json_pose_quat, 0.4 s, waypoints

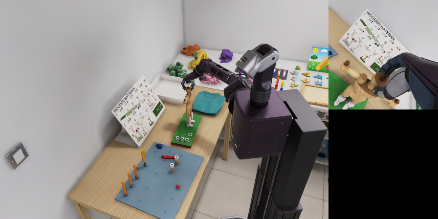R 209 -659 313, 5 0 -100, 91 -40 4, 26, tips 13 20 104, 20 60 106, 5 59 105, -9 36 47, -18 35 43. Base. Camera 392 758 1335, -1 -77 -63, -99 8 -8
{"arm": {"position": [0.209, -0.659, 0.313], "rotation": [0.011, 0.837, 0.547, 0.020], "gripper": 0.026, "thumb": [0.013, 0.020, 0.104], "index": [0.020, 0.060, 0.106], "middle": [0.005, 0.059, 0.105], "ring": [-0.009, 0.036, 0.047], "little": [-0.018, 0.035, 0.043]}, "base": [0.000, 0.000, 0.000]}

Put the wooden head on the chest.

{"arm": {"position": [0.209, -0.659, 0.310], "rotation": [0.011, 0.837, 0.546, 0.020], "gripper": 0.012, "thumb": [0.014, 0.037, 0.099], "index": [0.019, 0.050, 0.103], "middle": [0.005, 0.052, 0.102], "little": [-0.018, 0.033, 0.044]}}
